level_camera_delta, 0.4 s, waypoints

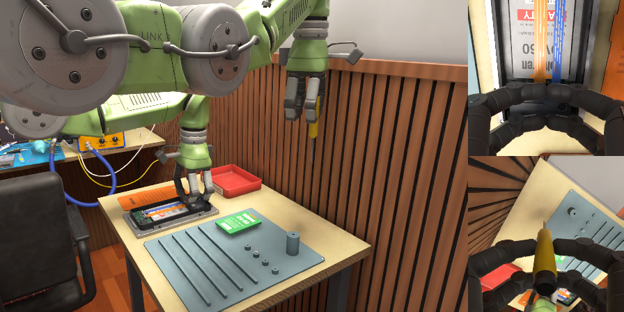R 132 157 629, -1 100 0, -38 0 -93, 11, tips 18 -14 130, 18 13 130, -18 6 129, -18 -6 129. L -102 378 740, -6 100 -4, -54 0 84, 0, tips 18 7 130, 18 -7 130, -18 -8 130, -18 8 131. Base. Camera 1218, 0 34 94, 100 0 0

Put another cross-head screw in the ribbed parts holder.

R500500500500500500489t500508496i500486492m500489494r500511494 L500498500500500500500t500499499i500502499m500502498r500497498 B501500500
